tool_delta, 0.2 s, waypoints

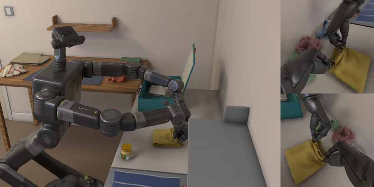R 186 891 1317, -28 94 18, 85 15 51, 0, tips 16 39 126, 22 54 127, 9 55 127, -13 47 122, -28 49 109. L 201 891 1419, -32 94 -9, -75 -20 63, 0, tips 14 -40 125, 22 -52 126, 6 -51 125, -12 -47 122, -28 -48 109. Base. Camera 951, 0 44 90, 100 0 0

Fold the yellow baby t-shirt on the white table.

R495503507501501500499t504547474i497473486m496485492r500500500l500500500 L495496507498502500500t507458476i496526487m500509495r500499500l500499500 B500500500
